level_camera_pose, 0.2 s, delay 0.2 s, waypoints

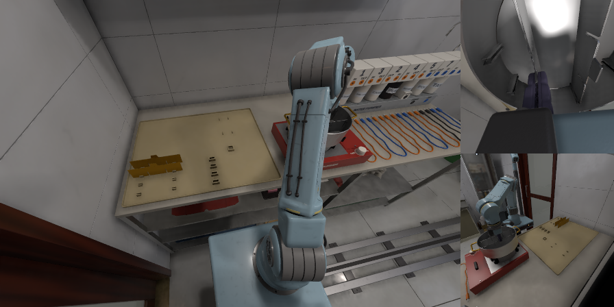R 368 442 611, 0 100 0, 20 0 -98, 2. Base. Head -12 51. Camera 647, 0 77 64, 100 0 0
R592610403500600500520500402002 B500500500 E500500

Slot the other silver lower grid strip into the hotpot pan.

R592612403501600500519500402000 B500499500
